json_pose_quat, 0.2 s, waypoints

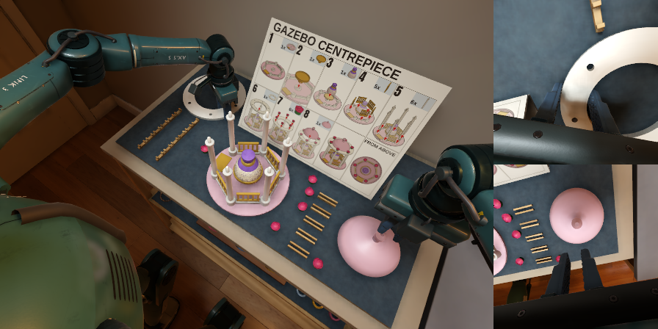R 441 -335 179, 1 0 -100, 1 -100 0, 17. L 605 177 21, -1 0 -100, 49 87 0, 39. Base. Camera 168 -213 647, 43 30 -85, 57 -82 0
{"right": {"position": [0.441, -0.335, 0.179], "rotation": [0.000, -1.000, -0.005, -0.004], "gripper": 0.017}, "left": {"position": [0.605, 0.177, 0.021], "rotation": [0.004, -0.251, -0.968, -0.001], "gripper": 0.039}, "base": [0.000, 0.000, 0.000]}

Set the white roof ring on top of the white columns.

{"left": {"position": [0.600, 0.176, 0.042], "rotation": [0.004, -0.255, -0.967, -0.001], "gripper": 0.030}}
